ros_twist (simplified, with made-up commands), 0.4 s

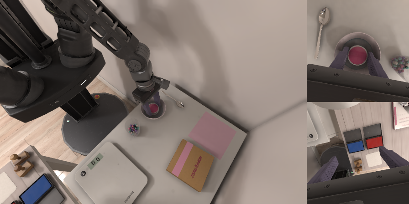R 407 -398 212, 0 0 -100, 0 -100 0, 110. L 512 174 35, 24 0 -97, 0 -100 0, 49. Camera 692 -46 599, -31 37 -87, 77 64 0

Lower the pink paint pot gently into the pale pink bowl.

right_twist: {linear: {x: 0.000, y: 0.000, z: 0.000}, angular: {x: 0.00, y: 0.00, z: 0.00}}
right_gripper: {position: 0.110}
left_twist: {linear: {x: -0.001, y: -0.001, z: -0.014}, angular: {x: 0.00, y: 0.00, z: 0.00}}
left_gripper: {position: 0.045}
